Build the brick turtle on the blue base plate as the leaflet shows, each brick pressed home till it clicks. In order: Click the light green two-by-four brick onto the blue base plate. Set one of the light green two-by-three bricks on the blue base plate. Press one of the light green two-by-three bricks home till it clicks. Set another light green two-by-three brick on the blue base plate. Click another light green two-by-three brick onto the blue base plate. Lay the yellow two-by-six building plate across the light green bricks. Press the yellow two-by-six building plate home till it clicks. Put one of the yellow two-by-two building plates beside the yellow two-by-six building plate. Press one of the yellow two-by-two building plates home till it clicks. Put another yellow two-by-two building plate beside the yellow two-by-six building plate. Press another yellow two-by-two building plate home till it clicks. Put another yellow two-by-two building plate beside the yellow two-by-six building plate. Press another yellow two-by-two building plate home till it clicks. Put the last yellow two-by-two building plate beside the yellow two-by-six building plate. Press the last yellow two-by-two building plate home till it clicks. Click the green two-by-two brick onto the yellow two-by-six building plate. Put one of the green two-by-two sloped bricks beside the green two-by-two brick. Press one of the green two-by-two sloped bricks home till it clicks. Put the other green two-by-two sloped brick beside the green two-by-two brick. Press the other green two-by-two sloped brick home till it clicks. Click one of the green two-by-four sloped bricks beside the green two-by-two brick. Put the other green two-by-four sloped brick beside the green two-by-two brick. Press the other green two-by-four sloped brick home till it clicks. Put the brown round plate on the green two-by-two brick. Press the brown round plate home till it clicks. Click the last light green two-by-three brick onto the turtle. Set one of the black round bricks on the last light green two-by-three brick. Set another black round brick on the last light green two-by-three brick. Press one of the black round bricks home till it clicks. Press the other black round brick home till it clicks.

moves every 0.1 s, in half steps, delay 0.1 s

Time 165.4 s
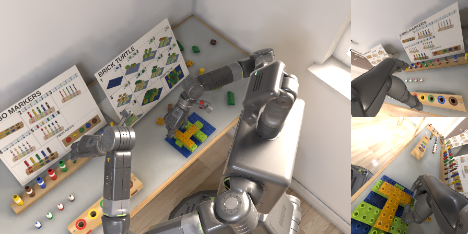C558 R513856450505600498430502429023t516520606i517574607m506543574r490541566l478539559e597798498 L444783386500600500595500468096t515512623i521394624m504394625r487393622l472396602e470775310

hold
hold
R502500501t501506500i500495500
R504500502t501511500i501489500
R504502502t501511500i501488500
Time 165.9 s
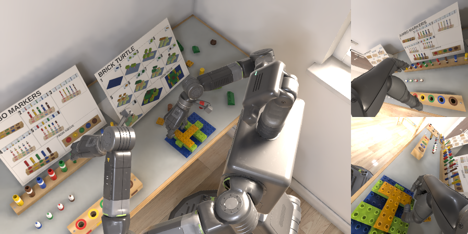C558 R513856450505600498430502429016t517525606i517569607m506543574r490540566l478539559e597797498 L444783386500600500595500468096t515512623i521394624m504394625r487393622l472396602e470775310

R503502499t500508500i501489500
R501502498i500495500
R501502498t500503500i500496500
R500502500t500498500i500499500
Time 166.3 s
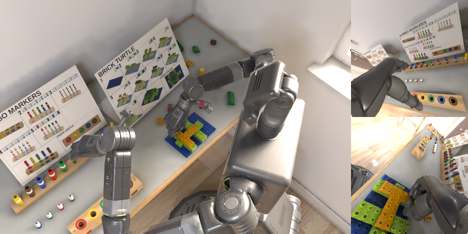C558 R513857450505600498430502429003t517533607i518559608m507543574r490540566l478539559e597797497 L444783386500600500595500468096t515512623i521394624m504394625r487393622l472396602e470775310

R500502500t501497499i501495499m500500499r500500499l500500499
R501502498t500501500i500499500m500500501r499500500l500500501
R501504498t500501500i500499500
R501508498t500505499i500497499m500500499r500500499l501500499
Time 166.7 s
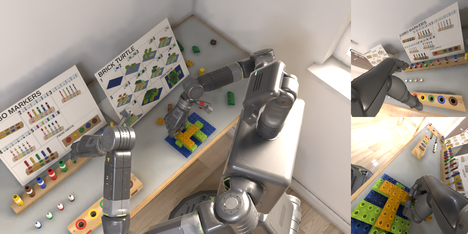C558 R513858450505600498430502429002t517533606i519557607m507543574r490540566l478539560e597798497 L444783386500600500595500468096t515512623i521394624m504394625r487393622l472396602e470775310

R501512498t500503500i500501500m500501500r500500501l501500500
R501524498t500502499i500499500r501500500
R503532499t500501500i499503502r500500501
R504532500
